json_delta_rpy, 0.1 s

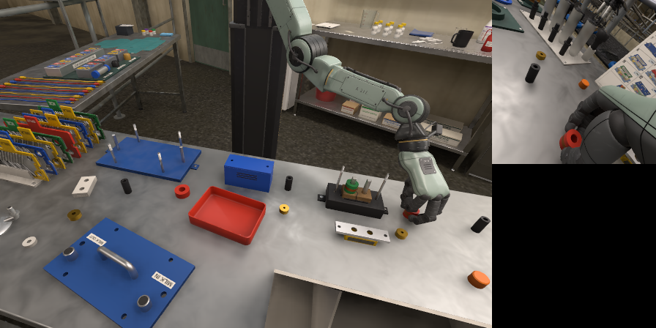R 547 538 22, 0 1 -100, 92 38 0, 23, tips 19 34 149, 31 77 150, 8 76 150, -13 51 70. Camera 1079 192 518, -77 -16 -62, -21 98 2

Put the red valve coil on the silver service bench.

{"arm": {"grip": 0.07, "thumb": {"thumb_x": 0.0, "thumb_y": -4.0, "thumb_z": 0.5}, "index": {"index_x": 0.8, "index_y": 3.8, "index_z": 1.4}, "middle": {"middle_x": 0.1, "middle_y": 2.1, "middle_z": 0.9}, "ring": {"ring_x": 0.0, "ring_y": 0.0, "ring_z": 0.9}}}
